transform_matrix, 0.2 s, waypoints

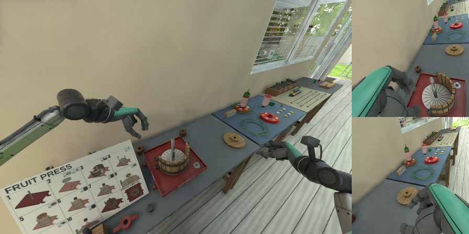R 397 -394 270, 59 48 -65, 64 -77 1, 19, tips 15 23 124, 15 71 126, 7 44 74, -10 40 66, -21 39 60. L 433 104 370, -4 -33 -94, -93 35 -9, 28, tips 15 -25 124, 23 -68 125, 6 -68 125, -10 -40 66, -22 -39 59. Base. Camera 93 -6 675, 81 -5 -58, -6 -100 0
right matrix: 0.491 0.640 0.591 0.397 0.420 -0.768 0.483 -0.394 0.763 0.011 -0.646 0.270; gripper: 0.019; thumb: 0.015 0.023 0.124; index: 0.015 0.071 0.126; middle: 0.007 0.044 0.074; ring: -0.010 0.040 0.066; little: -0.021 0.039 0.060
left matrix: -0.361 -0.932 -0.039 0.433 -0.875 0.353 -0.331 0.104 0.322 -0.085 -0.943 0.370; gripper: 0.028; thumb: 0.015 -0.025 0.124; index: 0.023 -0.068 0.125; middle: 0.006 -0.068 0.125; ring: -0.010 -0.040 0.066; little: -0.022 -0.039 0.059
base: 0.000 0.000 0.000

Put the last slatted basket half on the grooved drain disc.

right matrix: 0.492 0.640 0.590 0.397 0.420 -0.768 0.483 -0.394 0.763 0.010 -0.646 0.270; thumb: 0.016 0.023 0.124; middle: 0.007 0.044 0.073; ring: -0.010 0.041 0.066; little: -0.021 0.039 0.059
left matrix: -0.613 -0.776 -0.146 0.435 -0.738 0.629 -0.243 0.156 0.281 -0.041 -0.959 0.383; thumb: 0.015 -0.026 0.124; little: -0.021 -0.039 0.059
base: 0.000 0.000 -0.001
